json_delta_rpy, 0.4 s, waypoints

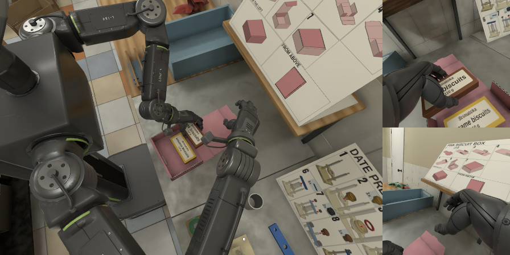R 493 -164 1125, 5 63 -78, 84 39 37, 44, tips 13 11 105, 18 68 106, 4 67 105, -10 68 102, -23 70 92. L 396 -92 915, 8 -34 -94, -99 -14 -4, 49, tips 13 -9 105, 19 -70 106, 4 -70 105, -10 -69 102, -23 -69 92. Base. Camera 295 -374 1641, 13 38 -92, 93 -37 -2

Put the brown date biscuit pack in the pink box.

{"right": {"position": {"x": -0.5, "y": -1.7, "z": 0.0}, "grip": 0.54, "thumb": {"thumb_x": 0.1, "thumb_y": -0.1, "thumb_z": 0.0}, "index": {"index_x": 0.0, "index_y": 0.2, "index_z": 0.0}, "ring": {"ring_x": 0.0, "ring_y": 0.1, "ring_z": 0.0}, "little": {"little_x": 0.0, "little_y": 0.1, "little_z": 0.0}}, "left": {"position": {"x": -52.9, "y": -24.0, "z": -0.9}, "rotation": {"roll": 0.4, "pitch": 0.0, "yaw": 0.6}, "grip": 0.42, "thumb": {"thumb_x": 0.9, "thumb_y": -37.4, "thumb_z": -10.9}, "index": {"index_x": -1.2, "index_y": 22.1, "index_z": -4.0}, "middle": {"middle_x": 0.1, "middle_y": 11.6, "middle_z": -2.1}, "ring": {"ring_x": 0.4, "ring_y": 7.1, "ring_z": -1.0}, "little": {"little_x": -0.1, "little_y": -0.6, "little_z": -0.2}}, "base": {"forward": 0.0, "left": -0.1, "turn_left": 0.0}}
